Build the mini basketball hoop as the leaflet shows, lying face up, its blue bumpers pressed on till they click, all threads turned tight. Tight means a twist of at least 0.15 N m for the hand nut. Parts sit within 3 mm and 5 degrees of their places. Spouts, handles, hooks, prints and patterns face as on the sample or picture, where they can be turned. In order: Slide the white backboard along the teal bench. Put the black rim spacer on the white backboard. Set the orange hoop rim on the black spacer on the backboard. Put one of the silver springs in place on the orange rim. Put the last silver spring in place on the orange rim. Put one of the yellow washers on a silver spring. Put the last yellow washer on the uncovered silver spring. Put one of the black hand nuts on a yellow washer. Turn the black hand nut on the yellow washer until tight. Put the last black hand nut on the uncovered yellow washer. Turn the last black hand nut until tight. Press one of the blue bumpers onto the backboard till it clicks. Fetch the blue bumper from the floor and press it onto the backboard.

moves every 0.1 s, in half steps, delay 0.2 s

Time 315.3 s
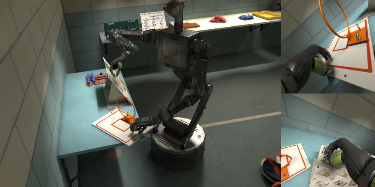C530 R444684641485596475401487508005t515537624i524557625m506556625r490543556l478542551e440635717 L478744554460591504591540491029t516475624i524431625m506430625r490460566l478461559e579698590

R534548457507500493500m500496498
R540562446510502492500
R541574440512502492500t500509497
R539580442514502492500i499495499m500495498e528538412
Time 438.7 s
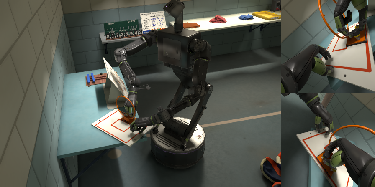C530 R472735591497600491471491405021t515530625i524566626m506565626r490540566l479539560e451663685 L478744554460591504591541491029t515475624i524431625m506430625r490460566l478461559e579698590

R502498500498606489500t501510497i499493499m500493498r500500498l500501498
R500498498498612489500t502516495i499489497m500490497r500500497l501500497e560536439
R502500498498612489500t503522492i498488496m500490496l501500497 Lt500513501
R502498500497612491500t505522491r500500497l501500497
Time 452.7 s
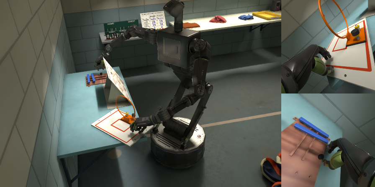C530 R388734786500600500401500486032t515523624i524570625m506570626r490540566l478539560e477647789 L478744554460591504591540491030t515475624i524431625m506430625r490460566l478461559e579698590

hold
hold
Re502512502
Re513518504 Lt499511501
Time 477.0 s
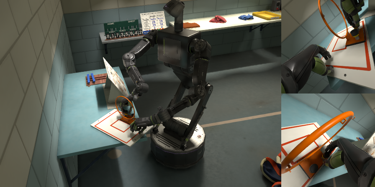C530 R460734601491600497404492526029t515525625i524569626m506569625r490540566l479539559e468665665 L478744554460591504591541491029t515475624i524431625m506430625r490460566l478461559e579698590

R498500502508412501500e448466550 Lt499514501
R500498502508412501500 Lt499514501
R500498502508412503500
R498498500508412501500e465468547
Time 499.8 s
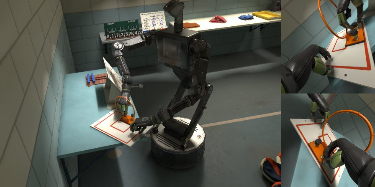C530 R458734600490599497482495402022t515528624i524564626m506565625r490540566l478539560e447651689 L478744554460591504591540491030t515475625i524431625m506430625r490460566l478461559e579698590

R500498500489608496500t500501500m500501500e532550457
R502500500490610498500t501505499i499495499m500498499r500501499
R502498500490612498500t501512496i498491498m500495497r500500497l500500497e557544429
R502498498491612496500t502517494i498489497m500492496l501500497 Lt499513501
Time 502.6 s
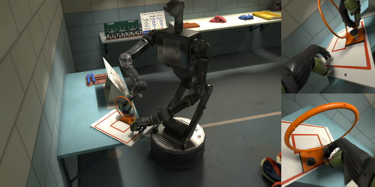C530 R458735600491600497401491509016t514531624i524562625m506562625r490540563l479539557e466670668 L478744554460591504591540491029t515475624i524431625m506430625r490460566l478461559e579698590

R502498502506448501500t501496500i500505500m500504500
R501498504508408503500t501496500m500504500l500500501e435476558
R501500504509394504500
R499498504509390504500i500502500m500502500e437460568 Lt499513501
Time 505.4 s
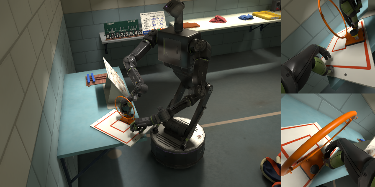C530 R458735600490600497404491526027t515526624i524568625m506568625r490540565l479539559e469671667 L478744554460591504591541491029t515475624i524431625m506430625r490460566l478461559e579698590

Lt499514501
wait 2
R499498504504456501500e465486526
R499498506508410501500
R499498508509390504500e425466570 Lt498513502
R501500506509390504500e433460569
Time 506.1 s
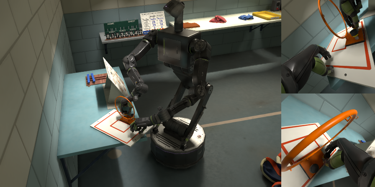C530 R458735600490599497401490505028t514526624i524568625m506568625r490540566l479539559e462669673 L478744554460591504591541491029t515475624i524431625m506430625r490460566l478461559e579698590

R500498502510390502500
R500498500512388502500e452458565
R500498500510388502500 Lt499513501
R500498500508396501500t501504500i500495500m500495500e474444532
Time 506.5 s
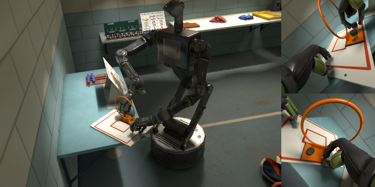C530 R458735601490599497422491438028t514526624i524568625m506568625r490540566l479539559e452663684 L478744554460591504591541491030t515475624i524431625m506430625r490460566l478461559e579698590

R498496500504432501500
R496494497500478500500t500504500i500494500m500499500
R500498498496536499500t500504500i500500499
R500498498492584497500e517552483
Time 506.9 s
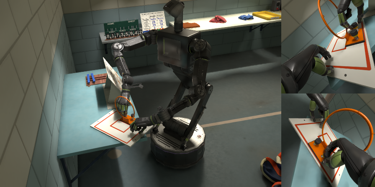C530 R458735600490599497481495402023t515528624i524566626m506566626r490540566l479539559e446653691 L478744554460591504591540491030t515476624i524431625m506430625r490460566l478461559e579698590

R500498500489608496500t500503501m500501500
R500498500488612498500t500499500m500499500e540544444 Lt499512501
R502498498490612498500t501506499i499497500m500496499
R503498496490610498500t502512496i499494499m500493498r500500497l500500497
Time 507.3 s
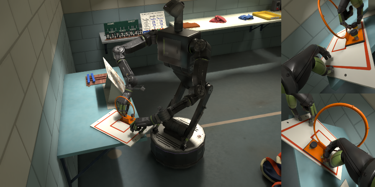C530 R458735601491600497430491430021t514531625i524566625m506567626r490540566l479539559e452663684 L478744554460591504591540491030t515476624i524431625m506430625r490460566l478461559e579698590

R501498496490612498500t503518494i499492498m500492497l501500497e569532429 Lt500512502
R498498498490606498500t502512496i499495498m500496498r500500498l501500499
R498498498494570499500t501503500i500499500m500501500r500500501l500500501
R498498500498524500500t501497501i500502501m500503501r500500502
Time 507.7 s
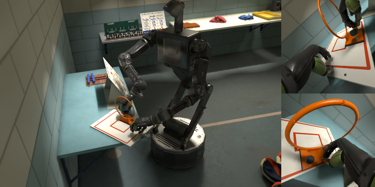C530 R458735600491600497401491493016t513532624i524564625m506562624r490540564l479539557e462669673 L478744554460591504591540491029t515475624i524431625m506430625r490460566l478461559e579698590

R500496502504464501500t501495501i500504501m500505501r500500502l500500502
R501498504508416503500t501495500i500504500m500505500e443478549 Lt500514501
R501498506509394504500t501495500m500503500l500500501
R499500504511390504500i500500499e435462568
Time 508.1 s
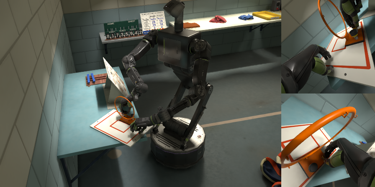C530 R458735600491600497400491504023t514529625i524567626m506566625r490540565l479539559e462669673 L478744554460591504591541491029t515474624i524431625m506430625r490460566l478461559e579698590

R500498500512390502500i500499500
R500498500510390502500t501499500e452456563
R500498502510390502500
R500498502510396502500t501506500i500495500m500496500r500501501e474446532
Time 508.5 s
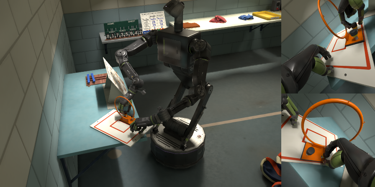C530 R458735600490599498423491437028t514525625i524568625m506568625r490540565l478539559e452663684 L478744554460591504591541491029t515475624i524431625m506430625r490460566l478461559e579698590

R498498500504432501500
R498496498498478500500t500506500i499500500m500501500
R502498498496536497500t500505500m500502500e504520499
R502498500492584497500t500505500i500502500
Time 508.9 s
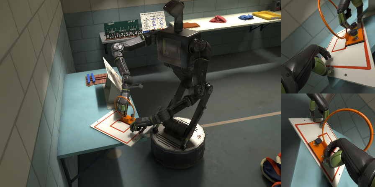C530 R457735600490599497483495402021t515530625i524566626m506566625r490540566l478539559e446654691 L478744554460591504591540491030t515476624i524431625m506430625r490460566l478461559e579698590

R502498498490608498500t500505500e532554459
R500498498488612498500t500503499i500498500m500498500
R502498498488612498500t501509497i499494499m500495499r500500498l501500499e553540432
R500498498490614498500t502516494i499491498m500493497r500500497l501500497 Lt500512502
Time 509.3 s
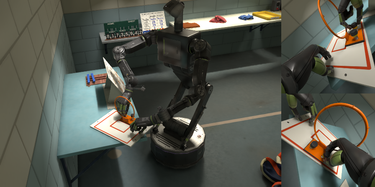C530 R458735601490600497438492422020t515533625i524568626m506568625r490541566l478539559e449661688 L478744554460591504591540491030t515476624i524431625m506430625r490460566l478461559e579698590

R498498498490612498500t503517494i499491497m500493497
R498498498490606498500t503512496i499494498m500496498l500500499e571524433
R498496500494570499500t502504499i499499499m500499500r500500501l500500501
R498496500498524500500t501498500i500502500m500502501r500500502l500500502
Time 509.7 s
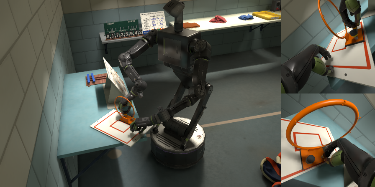C530 R458735600491600497400491503015t513535624i524566625m506564624r491540564l479539557e466671670 L478744554460591504591541491029t515475624i524431625m506430625r490460566l478461559e579698590

R498496502504466503500t501496500i500504500m500505501 Lt499513501
R499496504508416503500t501495500i500505500m500506500
R501498506509394504500m500504500e429468567 Lt499514501
R501500504510390502500t500494500i500499500m500499500
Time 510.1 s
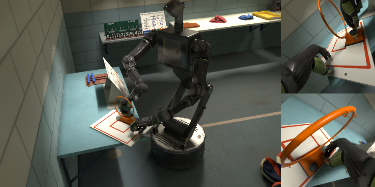C530 R458735600491600497401491513020t513532624i524568625m506566625r491540565l479539558e466671670 L478744554460591504591541491029t516474624i524431625m506430625r490460566l478461559e579698590

R500500502512390502500t501496500m500498500
R498498500511390504500l500500501e452456563 Lt499513501
R500498500509388504500
R502498500508396501500t501504500i500496500m500496500e474448530
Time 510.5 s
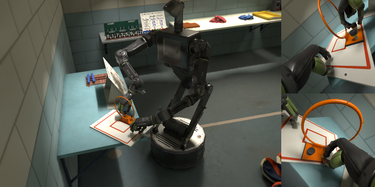C530 R458735600490599498429491430028t514526624i524570625m506568625r491540565l479539559e450661687 L478744554460591504591541491030t515475624i524431625m506430625r490460566l478461559e579698590

R500498502504432501500m500499500
R500496500500476500500i500496500m500501500
R502500500498536498500t500504500
R502500498492586497500i500501500m500501500e518548481
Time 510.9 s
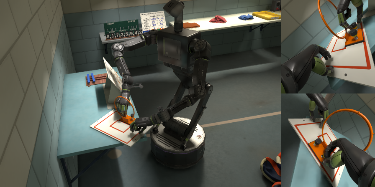C530 R457735600489599497483495402023t515529624i524567625m506568625r491540566l479539560e446654691 L478744554460591504591540491030t515476624i524431625m506430625r490460566l478461559e579698590

R500498500489608496500t500503500i500501500
R498498500488610498500t500503500e540544446
R500498500490610498500t500503500
R502498498490610498500t500499500
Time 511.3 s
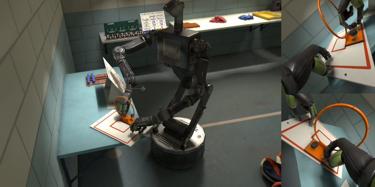C530 R458735600491600497429491430021t515532624i524568626m506569625r491540566l479539560e452664685 L478744554460591504591541491030t515475624i524431625m506430625r490460566l478461559e579698590

R502500498491610496500t501505498i499496499m500497499l500500499e570534427 Lt499512502
R500500498491604496500t502508497i499495499m500496499r499500498l500500498
R498498498494570499500t502505498i499496499m500497499r499500499l500500499
R498498500498532500500t501497500i499500500m500500501r499500500
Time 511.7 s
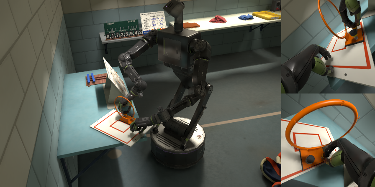C530 R458735600491600496400491503020t514532624i524567625m506568625r491540565l479539559e466671670 L478744554460591504591541491029t515475624i524431625m506430625r490460566l478461559e579698590

R498498502t501492501i500502500m500503501r500500502l500500501
Rt501492501
hold
Rt500498500 Lt499513501
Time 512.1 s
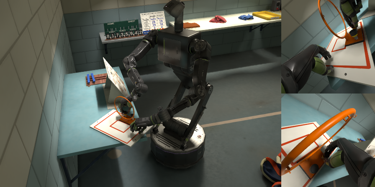C530 R458735600491600497404492527022t514530624i523567625m506567625r490540565l478539559e469672667 L478744554460591504591541491029t515474624i524431625m506430625r490460566l478461559e579698590

hold
Lt499514501
hold
R500498500
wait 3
R500496502504456501500
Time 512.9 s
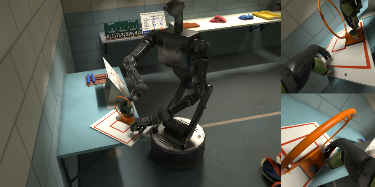C530 R458735600491600497404492526029t515525624i524569625m506569625r490540566l478539559e469672667 L478744554460591504591541491029t515475624i524431625m506430625r490460566l478461559e579698590

R500496502508412503500e435474556
R497498504509396504500 Lt498514501
R497498504509396504500
R500498502509394504500e443464567
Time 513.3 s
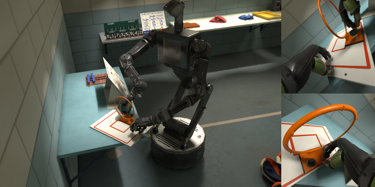C530 R458734600490599497402490485029t515525624i524569625m506569625r490540566l478539559e462670673 L478744554460591504591541491029t515475624i524431625m506430625r490460566l478461559e579698590

R500498500510394502500
R498498500510394502500e460452552
R498498502510400502500t500505500i500495500m500495500
R498496500504434503500 Lt499513501
